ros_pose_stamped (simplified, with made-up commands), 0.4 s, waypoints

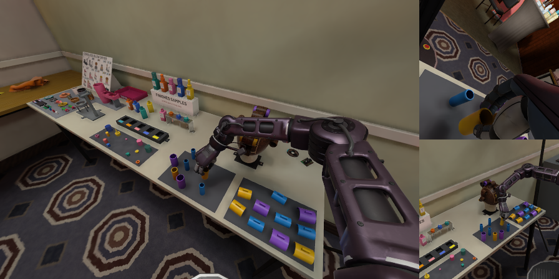R 485 11 865, 15 8 -99, -59 81 -2, 21, tips 13 21 104, 20 54 105, 5 55 105, -8 33 50, -17 33 45. Base. Head 0 42. Camera 135 -2 1337, 74 -1 -67, -1 -100 0
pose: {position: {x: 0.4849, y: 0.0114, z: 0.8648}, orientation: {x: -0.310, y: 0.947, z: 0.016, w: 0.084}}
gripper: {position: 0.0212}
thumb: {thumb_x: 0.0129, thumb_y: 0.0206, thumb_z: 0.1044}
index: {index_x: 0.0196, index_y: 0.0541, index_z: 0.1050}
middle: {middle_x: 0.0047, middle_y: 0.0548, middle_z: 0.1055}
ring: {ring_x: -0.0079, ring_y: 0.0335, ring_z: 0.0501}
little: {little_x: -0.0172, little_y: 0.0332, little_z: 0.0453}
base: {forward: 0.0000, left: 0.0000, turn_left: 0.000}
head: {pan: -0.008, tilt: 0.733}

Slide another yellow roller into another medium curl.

pose: {position: {x: 0.4827, y: -0.0403, z: 0.8718}, orientation: {x: -0.389, y: 0.897, z: 0.034, w: 0.207}}
gripper: {position: 0.0062}
thumb: {thumb_x: 0.0138, thumb_y: 0.0314, thumb_z: 0.1018}
index: {index_x: 0.0189, index_y: 0.0492, index_z: 0.1036}
middle: {middle_x: 0.0046, middle_y: 0.0490, middle_z: 0.1036}
ring: {ring_x: -0.0079, ring_y: 0.0335, ring_z: 0.0485}
little: {little_x: -0.0173, little_y: 0.0333, little_z: 0.0435}
base: {forward: -0.0001, left: 0.0000, turn_left: 0.000}
